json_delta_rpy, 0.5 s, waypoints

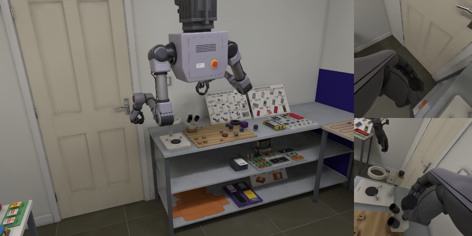R 460 -275 1140, -3 24 -97, 47 86 20, 33, tips 15 21 124, 22 69 125, 5 69 125, -12 43 55, -28 40 51. L 400 268 1027, 28 -54 -79, -45 -80 39, 32, tips 15 -23 124, 22 -69 125, 5 -71 125, -12 -43 56, -28 -40 51. Base. Camera -1319 721 1639, 87 -37 -33, -41 -91 -5

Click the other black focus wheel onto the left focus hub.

{"right": {"position": {"x": 1.1, "y": 66.1, "z": -60.4}, "rotation": {"roll": 24.5, "pitch": 20.6, "yaw": -14.3}, "grip": 0.19, "thumb": {"thumb_x": 5.0, "thumb_y": 42.8, "thumb_z": -17.0}, "index": {"index_x": -1.0, "index_y": -19.8, "index_z": -5.8}, "middle": {"middle_x": 0.0, "middle_y": -22.9, "middle_z": -10.9}, "ring": {"ring_x": 0.2, "ring_y": -0.8, "ring_z": 0.5}, "little": {"little_x": 0.4, "little_y": -0.7, "little_z": 0.5}}, "left": {"position": {"x": 42.6, "y": -93.8, "z": -26.5}, "rotation": {"roll": -22.8, "pitch": -21.1, "yaw": -19.5}, "grip": 0.19, "thumb": {"thumb_x": 5.4, "thumb_y": -41.0, "thumb_z": -17.9}, "index": {"index_x": -2.0, "index_y": 22.1, "index_z": -7.1}, "middle": {"middle_x": 0.0, "middle_y": 22.1, "middle_z": -9.0}, "ring": {"ring_x": 0.2, "ring_y": 0.4, "ring_z": 0.2}, "little": {"little_x": 0.3, "little_y": 0.3, "little_z": 0.4}}, "base": {"forward": 0.0, "left": -0.2, "turn_left": 0.0}}
